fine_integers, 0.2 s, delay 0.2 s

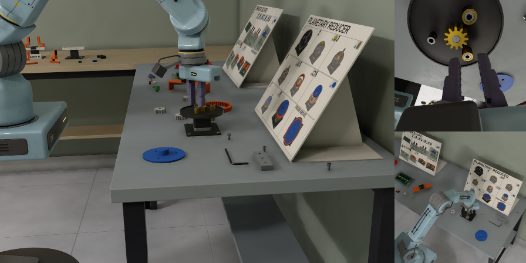R 552 -137 82, 1 0 -100, 66 -75 1, 21. Camera 469 -1267 349, 8 95 -29, 100 -9 -2
55197,-13723,8223,29306,11144,214,2076

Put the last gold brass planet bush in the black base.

56090,-12417,9729,31185,3684,175,2189
